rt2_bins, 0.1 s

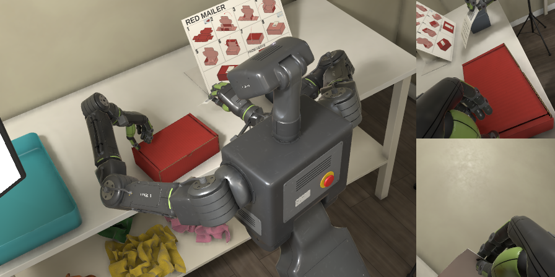R 477 -137 209, 88 -3 -48, 47 14 87, 0, tips 15 41 123, 21 52 125, 3 52 125, -12 51 121, -27 50 110. L 543 110 133, -17 2 -98, -8 100 3, 24, tips 15 -28 124, 21 -66 125, 4 -67 126, -13 -67 122, -27 -69 109. Base. Camera -654 700 1391, 59 -41 -69, -64 -76 -9

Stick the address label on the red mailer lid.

0 132 149 126 126 128 130 255 128 128 128 128 128 128 128 128 128 128 128 128 128 128 128 128 128 128 128 128 128 192 128 128 128 128 128 128 128 128 128 128 128 128 128 128 128 128 128 128
